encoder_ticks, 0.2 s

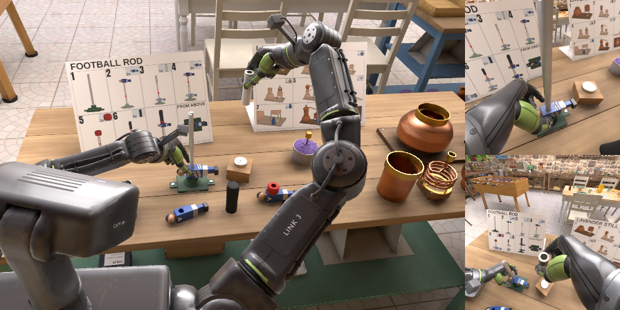R joints -46 134 62 50 140 -74 10, 579 -323 1124, -4 57 -82, 100 7 0, 3, tips 16 37 124, 15 66 125, 7 45 63, -10 43 56, -22 42 51. L joints 85 2 -79 76 50 -65 93, 572 -172 858, 3 -52 -85, -100 -6 1, 22, tips 15 -21 125, 15 -73 125, 6 -43 74, -10 -40 66, -21 -39 59. Torso joints 243. Base. Camera -266 -178 1609, 76 -11 -65, -9 -99 6
1530,3574,2748,2619,3642,1207,2166,3,16,37,124,15,66,125,7,45,63,-10,43,56,-22,42,51,3013,2070,1146,2916,2612,1314,3106,22,15,-21,125,15,-73,125,6,-43,74,-10,-40,66,-21,-39,59,243,0,0,2048

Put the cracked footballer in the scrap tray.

1531,3576,2749,2618,3643,1206,2166,0,17,49,120,17,56,122,7,45,64,-10,44,55,-22,42,51,3001,2054,1138,2897,2598,1327,3112,16,15,-24,125,15,-70,125,6,-43,75,-10,-41,66,-21,-39,59,242,0,0,2048
